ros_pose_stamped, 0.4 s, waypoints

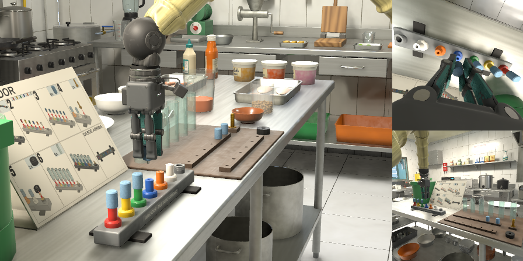R 816 -6 1020, -1 0 -100, 40 92 0, 18. Base. Camera 803 1325 1388, -6 -97 -24, -100 7 -1
pose: {position: {x: 0.8158, y: -0.0064, z: 1.0199}, orientation: {x: -0.202, y: -0.979, z: 0.000, w: 0.003}}
gripper: {position: 0.0179}
base: {forward: 0.0000, left: 0.0000, turn_left: 0.000}

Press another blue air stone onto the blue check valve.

pose: {position: {x: 0.8148, y: -0.0059, z: 1.0040}, orientation: {x: -0.202, y: -0.979, z: -0.001, w: 0.006}}
gripper: {position: 0.0012}
base: {forward: -0.0005, left: 0.0000, turn_left: 0.001}
